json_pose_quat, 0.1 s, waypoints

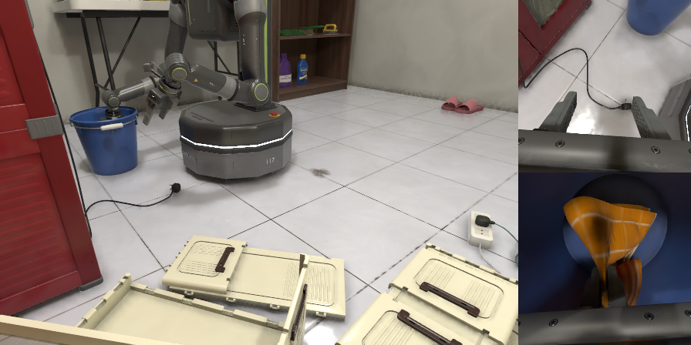R 462 -331 123, 2 -17 -99, 99 -13 4, 7. L 443 172 340, 27 -52 -81, -88 -47 0, 70. Camera 820 1244 634, -55 -72 -42, -79 61 -1
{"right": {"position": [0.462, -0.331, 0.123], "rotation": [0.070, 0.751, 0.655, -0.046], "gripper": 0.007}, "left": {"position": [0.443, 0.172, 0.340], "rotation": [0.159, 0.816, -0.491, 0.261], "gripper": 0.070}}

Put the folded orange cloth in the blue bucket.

{"right": {"position": [0.447, -0.325, 0.108], "rotation": [-0.020, 0.738, 0.669, -0.081], "gripper": 0.000}, "left": {"position": [0.443, 0.172, 0.341]}}
